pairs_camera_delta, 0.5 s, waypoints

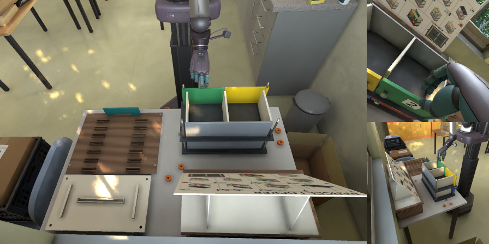R 88 -169 910, 6 59 80, -5 81 -59, 14, tips 15 32 125, 24 61 126, 6 61 126, -10 41 63, -22 40 57. Base. Camera 917, -6 -57 -82

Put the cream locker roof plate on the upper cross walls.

position x=-2 y=-20 z=-28 rotation rx=+0.1 ry=+0.0 rz=+0.0 grip=+1 thumb thumb_x=+0 thumb_y=+0 thumb_z=+0 index index_x=+0 index_y=-1 index_z=+0 middle middle_x=+0 middle_y=+0 middle_z=+0 ring ring_x=+0 ring_y=-1 ring_z=+3 little little_x=+0 little_y=+0 little_z=+2 | base forward=+0 left=+0 turn_left=+0.0
